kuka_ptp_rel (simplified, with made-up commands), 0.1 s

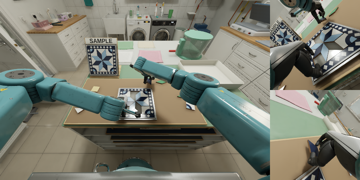R joints 82 1 -85 48 39 -91 103, 639 -107 42, 1 0 -100, 59 -80 0, 17, tips 17 25 107, 17 69 108, 6 45 66. L joints 88 25 -105 128 36 -91 109, 404 57 51, 0 -1 -100, -100 -1 0, 23, tips 16 -20 106, 17 -73 107, 6 -44 74. Torso joints 307. Base. Head 0 49. Camera 147 0 510, 66 0 -75, 0 -100 0

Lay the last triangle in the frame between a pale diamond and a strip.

R: PTP_REL {A1 -0.47, A2 1.59, A3 -0.12, A4 5.92, A5 -0.04, A6 -2.79, A7 2.54}
R: GRIP(1.6)
R: SET_index({index_x 0.3, index_y -1.0, index_z -0.4})
R: SET_middle({middle_x 0.0, middle_y 0.0, middle_z -1.1})
L: PTP_REL {A1 0.57, A2 5.89, A3 -1.05, A4 2.23, A5 -1.31, A6 2.74, A7 -2.26}
L: GRIP(22.9)
